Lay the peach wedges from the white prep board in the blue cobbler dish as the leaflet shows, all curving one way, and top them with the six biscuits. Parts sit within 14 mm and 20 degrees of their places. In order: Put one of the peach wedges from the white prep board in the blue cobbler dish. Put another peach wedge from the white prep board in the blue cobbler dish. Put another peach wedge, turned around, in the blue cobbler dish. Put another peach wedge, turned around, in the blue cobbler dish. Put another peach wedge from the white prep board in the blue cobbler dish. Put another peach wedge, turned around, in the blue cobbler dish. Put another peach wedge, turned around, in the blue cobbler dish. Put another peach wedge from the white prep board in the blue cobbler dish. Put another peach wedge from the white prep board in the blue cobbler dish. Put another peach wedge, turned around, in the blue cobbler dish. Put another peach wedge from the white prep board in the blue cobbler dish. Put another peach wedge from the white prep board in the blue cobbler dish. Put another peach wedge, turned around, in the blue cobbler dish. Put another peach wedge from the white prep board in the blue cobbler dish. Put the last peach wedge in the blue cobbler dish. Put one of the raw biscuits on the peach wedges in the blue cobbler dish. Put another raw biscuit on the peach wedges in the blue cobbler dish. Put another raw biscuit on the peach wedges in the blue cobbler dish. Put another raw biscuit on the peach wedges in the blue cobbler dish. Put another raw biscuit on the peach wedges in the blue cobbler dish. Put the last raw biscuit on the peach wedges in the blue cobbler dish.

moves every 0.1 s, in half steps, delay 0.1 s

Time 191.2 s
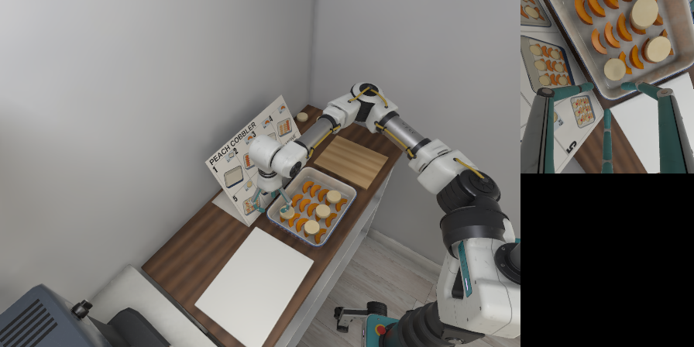C551 R501729396502600507494507400063t500462700i533519699m467519699e575659441

hold
R512498512
R529498531
R556498569500502500500
R581498602500504502500
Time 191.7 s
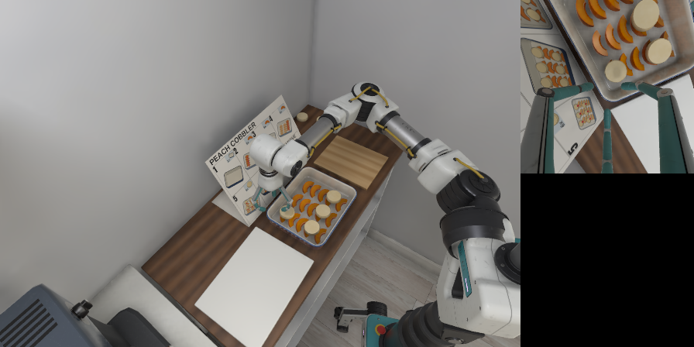C551 R502729397502600507494507400063t500462700i533519699m467519699e577660443

R597498627500508502500
R606498639502510502500e648522554
R606498643502512500500e645518542
R604498645502512500500
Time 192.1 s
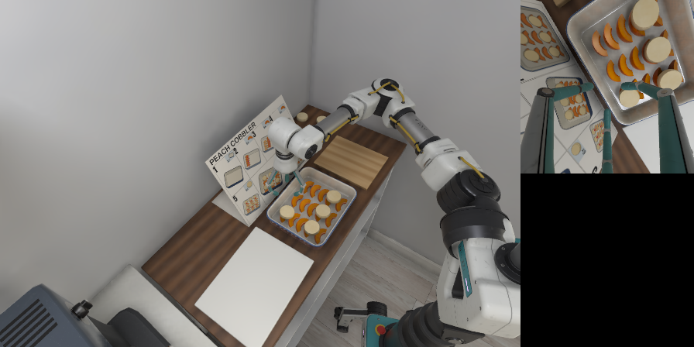C551 R515729416501600507491507401063t500462700i533519699m467519699e596663451

R600498647502512502500
R598498647502514502500
R596498649504514502500
R592498652504514502500
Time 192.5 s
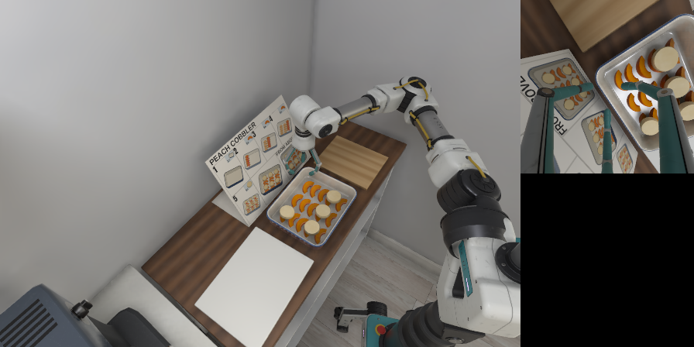C551 R531729439500600507484507402063t500462700i533519699m467519699e619666456

R588498656504514502500
R582498658504514502500
R578498660504516502500
R572498664504516502500
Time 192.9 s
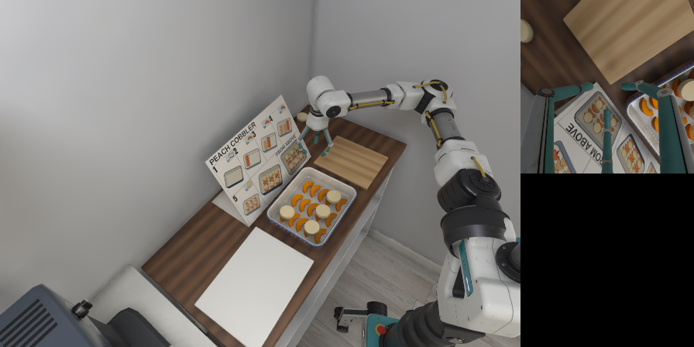C551 R543729461500600508477508403063t500462700i533519699m467519699e636670456

R564498666504514502500
R557498669502514502500
R547498671504514502500
R537500669504512502500
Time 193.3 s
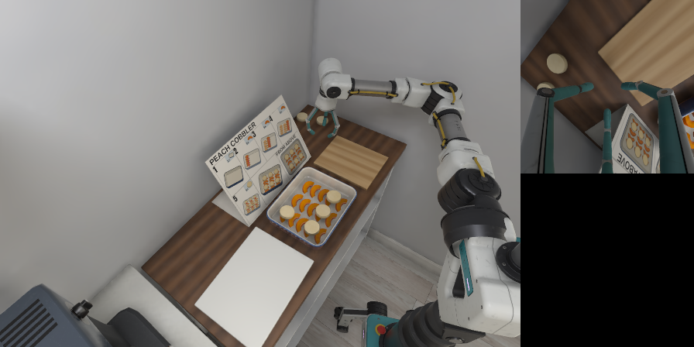C551 R555730491499600509468508405063t500462700i533519699m467519699e642671455

R524512659504512502500
R512526640504510502500
R505536598e440494506
R502538558504504502500
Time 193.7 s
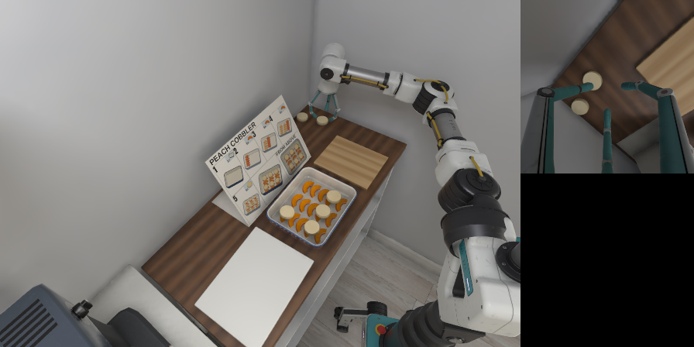C551 R559731517499600509462508408063t500462700i533519699m467519699e634671456

R501524526
R500512508
hold
hold
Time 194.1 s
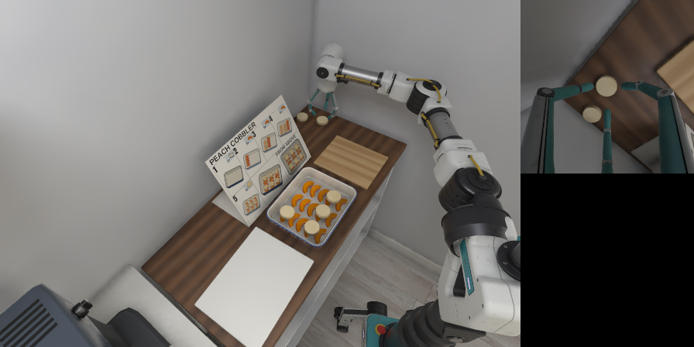C551 R559737525499600510460508409063t500462700i533519699m467519699e630670456

hold
hold
R502512498t500498500i502501500m498501500
R504526502
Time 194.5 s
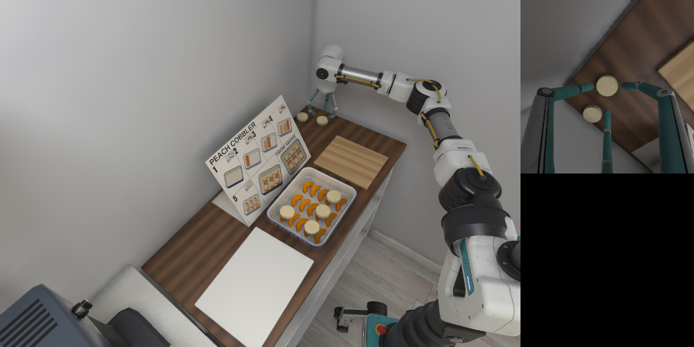C551 R559737525499599510460509409063t500462700i533519699m467519699e630670456

R504540504
R504546504
R504544502
R504538500
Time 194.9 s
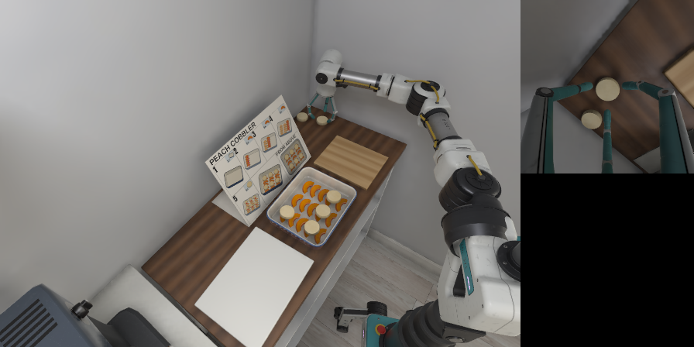C551 R559743526499599510460509409066t500460700i534520699m466520699e630671456

R504526500
R504516498
R502508498
hold
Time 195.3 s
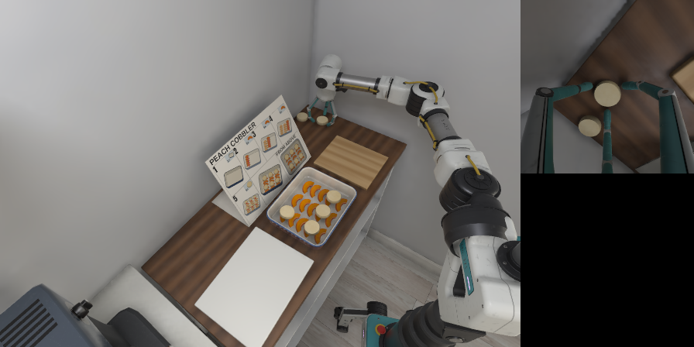C551 R559748527499599510460509409066t500460700i534520699m466520699e630672456

hold
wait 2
Rt500503500i498499500m502499500
Rt500505500i496498500m504498500
Rt500505500
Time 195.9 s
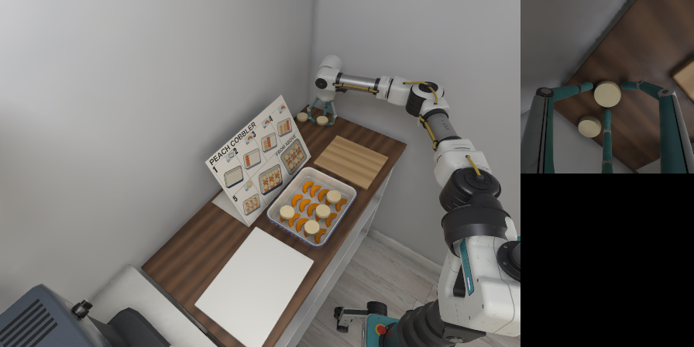C551 R559749527499599510460509409065t500462700i534520699m467520699e630672456

Rt500505500i496498500m504497500
Rt500505500i496498500m504497500
Rt500505500m504497500
Rt500506500i496498501m504498500
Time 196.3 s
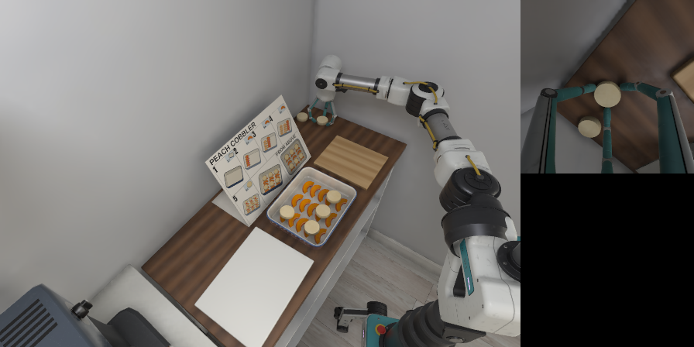C551 R559749527499599510460509409053t500468700i530517699m472516699e630672456

Rt500501500i496498501m504498500
Rt500502500i499500500m501499500
Rt500505498i494496498m506496498
Rt500511497i489493497m511493497
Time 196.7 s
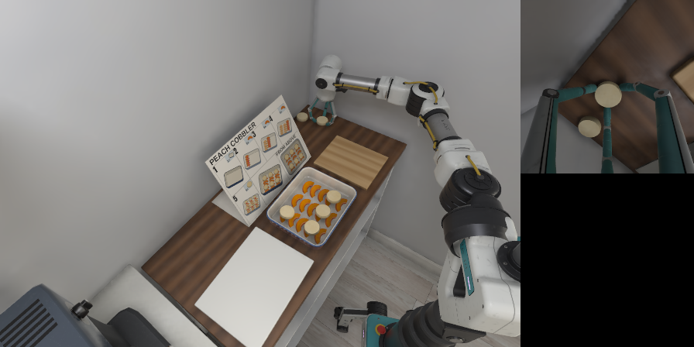C551 R560748527499599510460509409050t500470700i529517700m473516700e630672456

Rt500512497i485492496m515492496
R502494496
R502478494
R502456488
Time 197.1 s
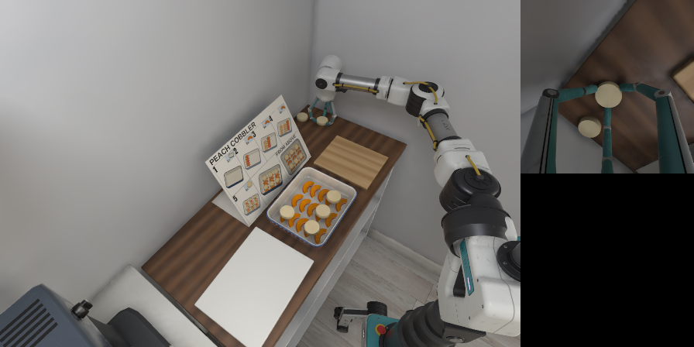C551 R559749527499599510460509409048t500472699i528517699m474515699e630672456

R499420462m514491496
R494396428
R487400388
R484422356
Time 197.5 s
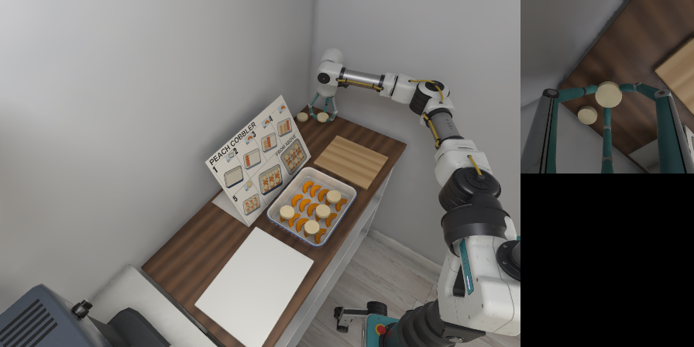C551 R559737520498599511460509409047t500472699i528517699m474515699e633671456

R480454336500502498500
R473476327
R467490323
R463496321
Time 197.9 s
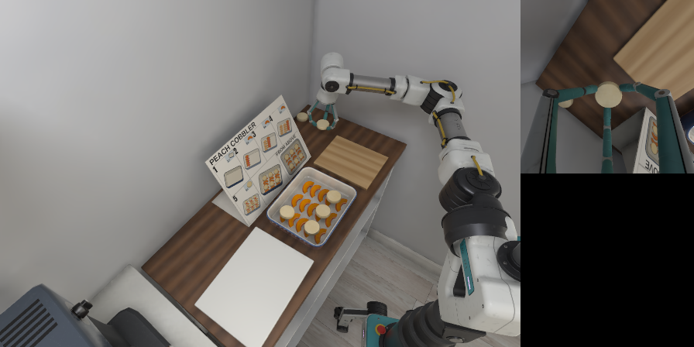C551 R555730496499599512460510409047t500472699i528517699m474515699e641670455

R459498321
R455498321
R449498323
R445500325i486491496m514492496
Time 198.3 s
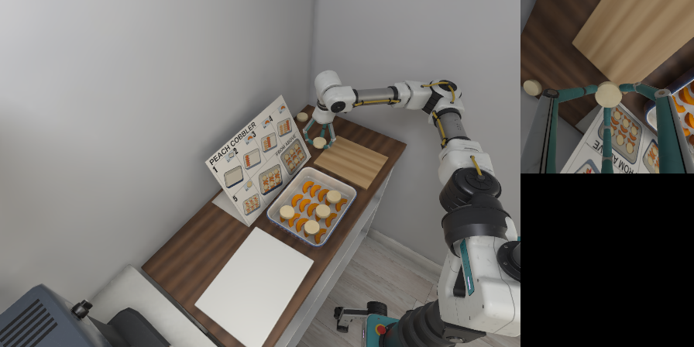C551 R548729468499599512460510409047t500472699i528517699m474515699e641670455

R439498330
R435498332498502500500e406490507
R432498334e394484501
R428498338e384478495
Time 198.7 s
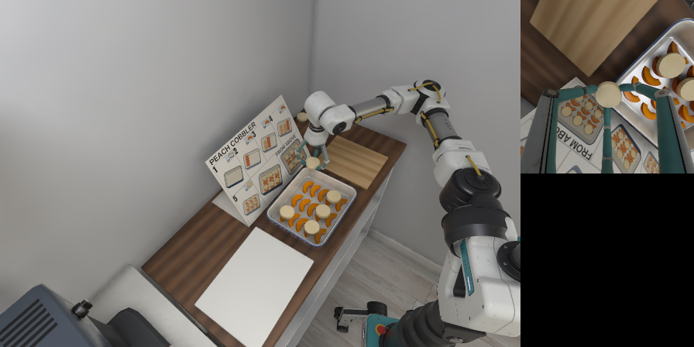C551 R538730441499599511459510409047t500472699i528516699m474515699e629670456

R428504348e380486489
R432512366
R449522399
R468526435
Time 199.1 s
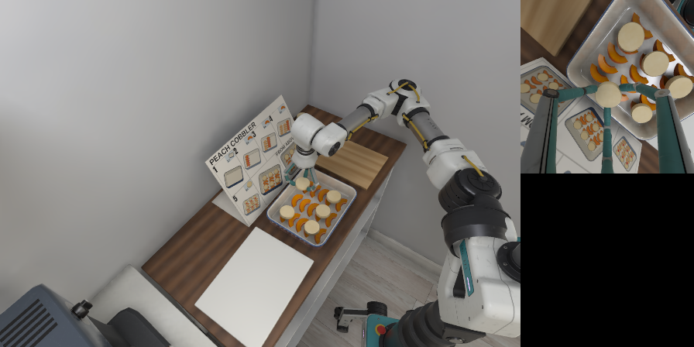C551 R527731418499599511459510409047t500472699i528516699m474515699e609667455

R485520466
hold
hold
hold
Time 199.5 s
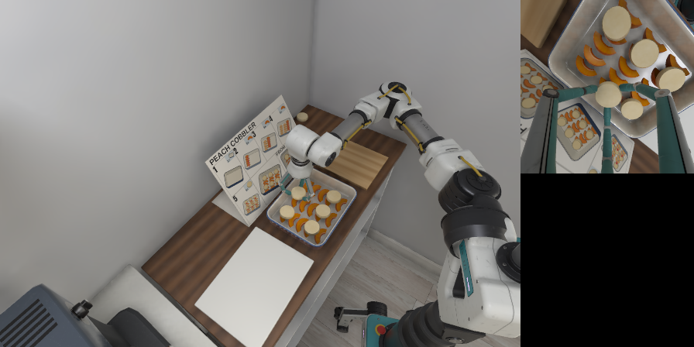C551 R524734413499599511459510409047t500472699i528516699m474515699e602668453

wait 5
R502496500
hold
hold
hold
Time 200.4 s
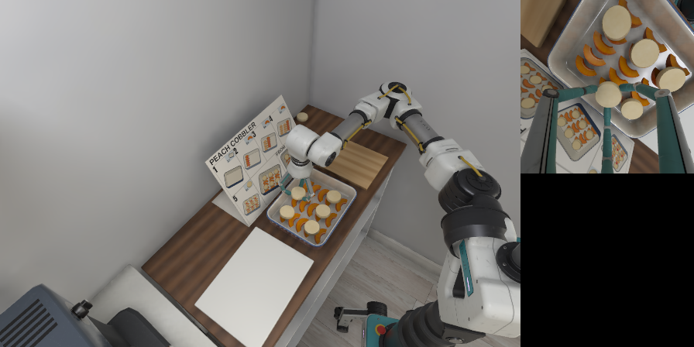C551 R524734413499599511459509409047t500472699i528516699m474515699e602668453

hold
R500512498
R500528498
R500536500
R500534500
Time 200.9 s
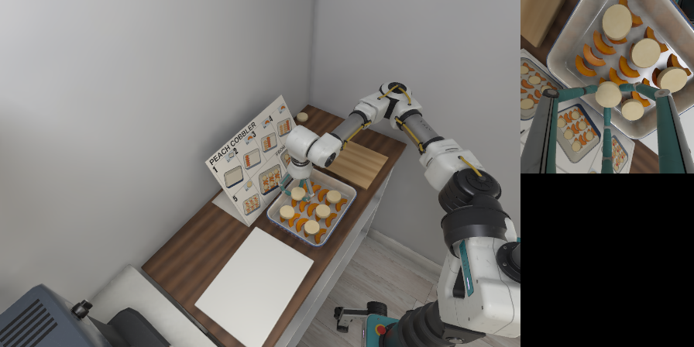C551 R524736413499599511459509409047t500472699i528516699m474515699e602669453

R502526500
R502518498
hold
hold
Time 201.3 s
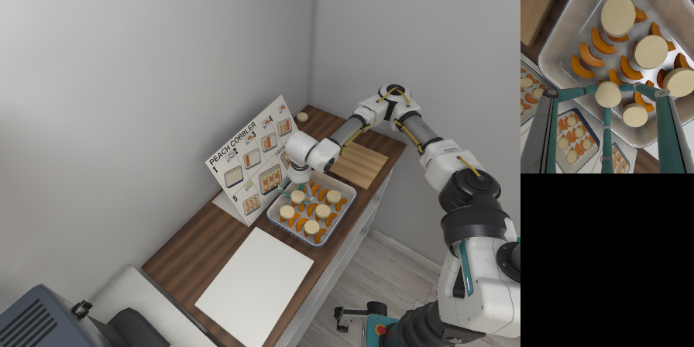C551 R523741413499599511459509409047t500472699i528516699m474515699e602671453

hold
R502498498
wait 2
Rt500505499i493496498m507496498
Rt500501500i500500501m500500501
Rt500499500i501500500m499500500
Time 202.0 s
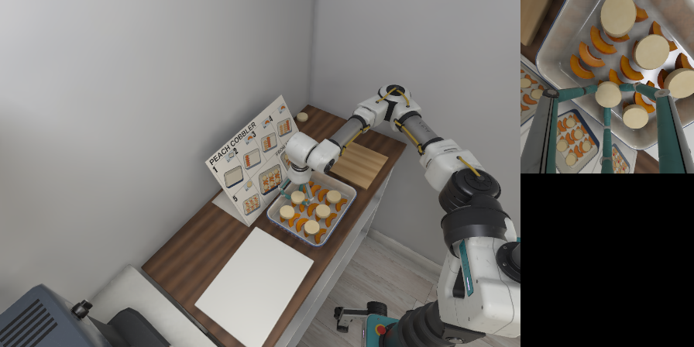C551 R523742413499599511459509409048t500472699i528517699m474515699e602671453

Rt500498500i501501500m499501500
Rt500497500i501501499m498501499
Rt500497500i502501500
Rt500493500i505502500m495502500
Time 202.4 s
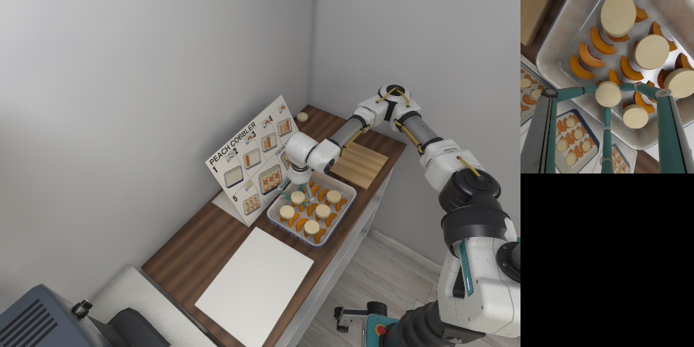C551 R524742413499599511459509409053t500469699i530518699m472517699e602671453

Ri503501500m496502500
Ri501500500
hold
R502488500t500499500
R504472502
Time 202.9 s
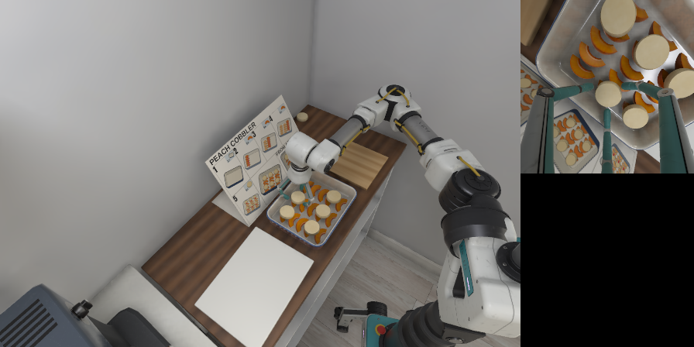C551 R523742413499599511459509409062t500463699i533519699m468519699e602671453

R517452524
R538434557500498500500
R557432595500496502500
R571448622500494502500
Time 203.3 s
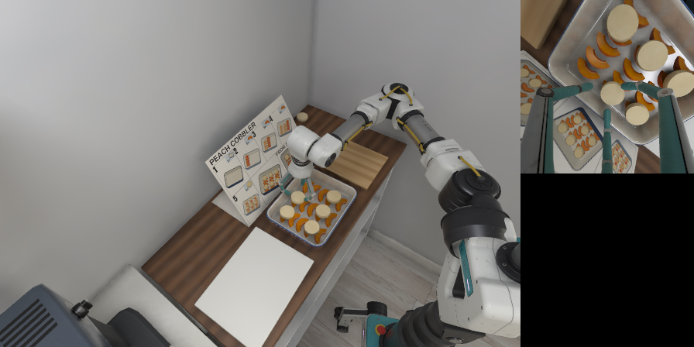C551 R525736417499599511459509409063t500462699i533519699m467519699e606669454

R576468638500492502500
R578484646500490502500
R576492650500490502500
R572494654500488502500
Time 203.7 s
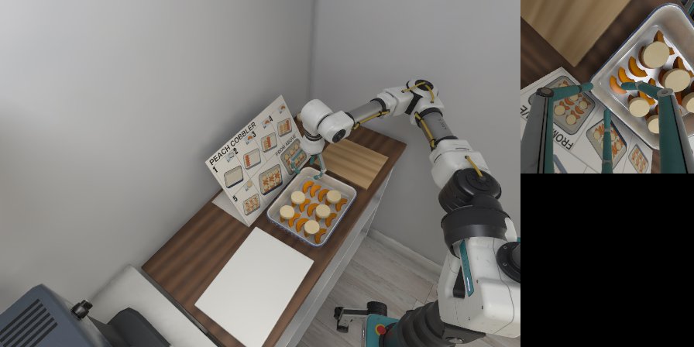C551 R536730438497599510463508408063t500462699i533519699m467519699e626670456

R566496656502488504500
R560496658502488504500
R554496659502488504500
R546496661502488504500
